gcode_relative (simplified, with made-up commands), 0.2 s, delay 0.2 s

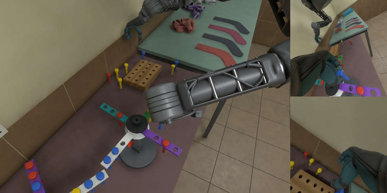R 282 -210 248, 0 0 -100, 57 -82 0, 60, tips 15 9 124, 21 84 125, 4 84 125, -12 85 122. L 449 379 308, 0 0 -100, 50 87 0, 18, tips 15 -30 124, 24 -64 125, 7 -64 125, -10 -42 56. Base. Camera 669 667 797, -32 -59 -74, -89 46 2

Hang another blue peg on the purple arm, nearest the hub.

T2 G91 G1 X1.9 Y1.6 Z-2.4 A0.1 B0.0 C-0.1 S3.5
